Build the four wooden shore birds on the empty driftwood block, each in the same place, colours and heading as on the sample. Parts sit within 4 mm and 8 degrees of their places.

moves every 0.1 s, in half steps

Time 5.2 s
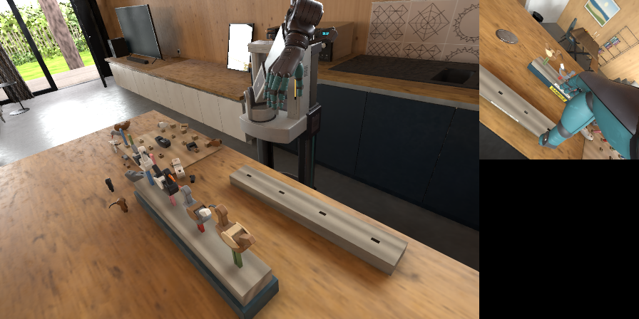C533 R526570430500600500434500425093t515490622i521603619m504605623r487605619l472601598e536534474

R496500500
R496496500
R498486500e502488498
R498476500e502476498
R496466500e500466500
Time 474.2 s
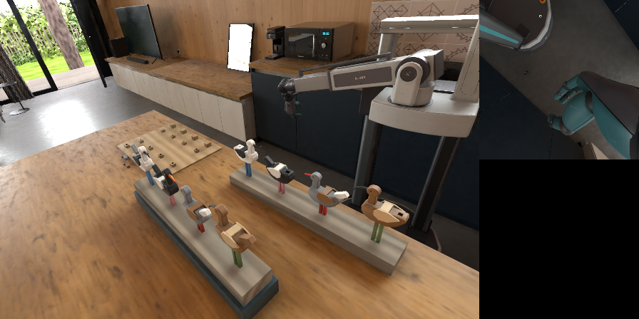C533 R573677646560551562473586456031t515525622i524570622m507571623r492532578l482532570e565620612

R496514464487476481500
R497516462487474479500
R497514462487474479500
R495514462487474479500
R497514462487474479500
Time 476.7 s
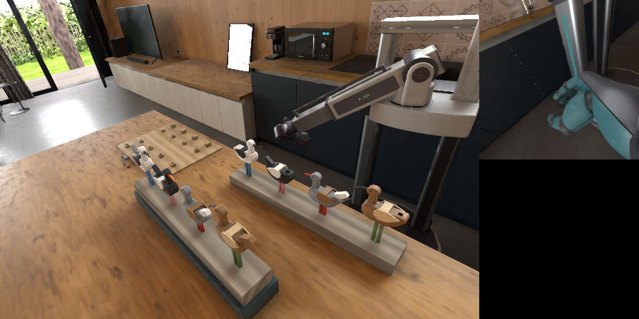C533 R567698597512561578597510478031t515525622i524570622m507571623r492532578l482532570e553654555

R496510472489480485500
R497508478493484487500
R499506484495488492500
R499504492496494496500
R498500496
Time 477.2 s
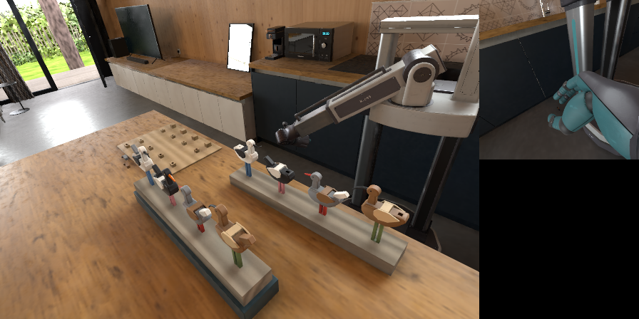C533 R567700593508565576599500489031t515525622i524570622m507571623r492532578l482532570e554656548

hold
hold
hold
B499500494
B496501483
B494503472
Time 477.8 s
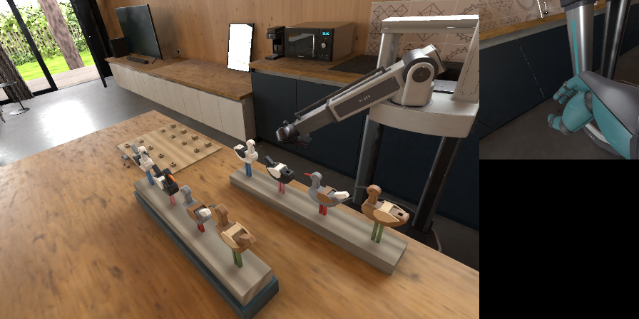C533 R570700597511565575599500485031t515525622i524570622m507571623r492532578l482532570e555656551

B492504462
B490505451
B488506442
B487507435
B486507429
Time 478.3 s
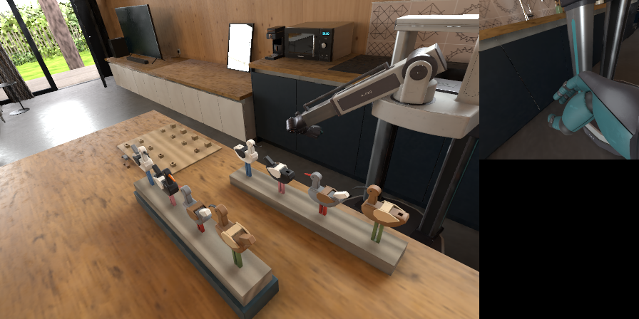C533 R595700618527565571594500465031t515525622i524570622m507571623r492532578l482532570e570656575

B485508426
B485508424
B485508423
B485508425
B486508430
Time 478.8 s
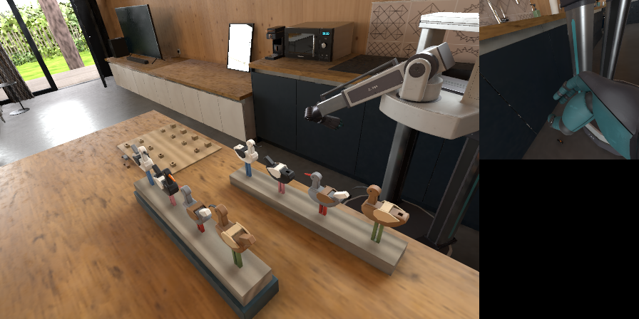C533 R635700637546565561580500440031t515525622i524570622m507571623r492532578l482532570e598656603

B487507434
B488506441
B490505451
B492504460
B494503471
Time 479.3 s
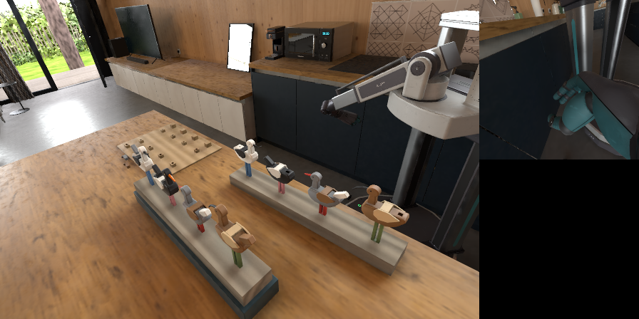C533 R664700644557565551567500425031t515525622i524570622m507571623r492532578l482532570e624656618

B496501483
hold
hold
hold
hold
hold
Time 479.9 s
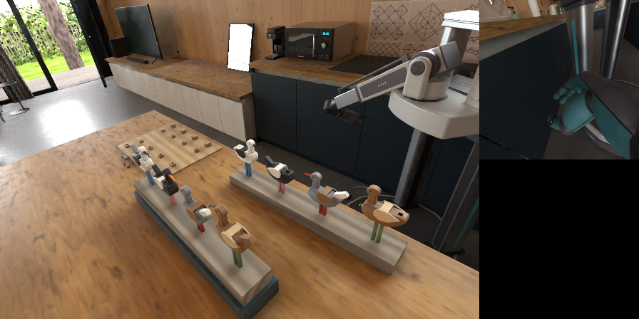C533 R667700644558565550565500424031t515525622i524570622m507571623r492532578l482532570e628656620

R498504500
R498512500e502514500
R498520500e502522500
R498526498e502528500
R500534498e500534498
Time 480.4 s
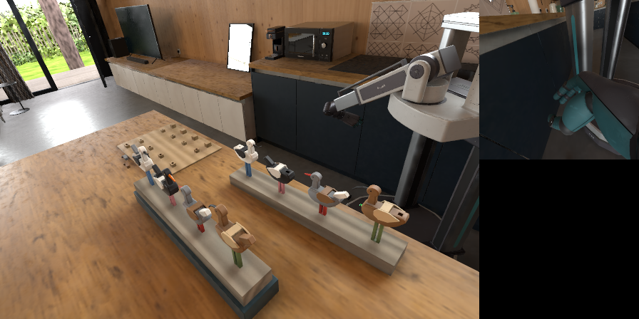C533 R667705644558565550565500424031t515525622i524570622m507571623r492532578l482532570e628661620

R500542500e500542500
R498548500e500548502
R498550500e500550500
R498542500e500542500
R498528498e500528500
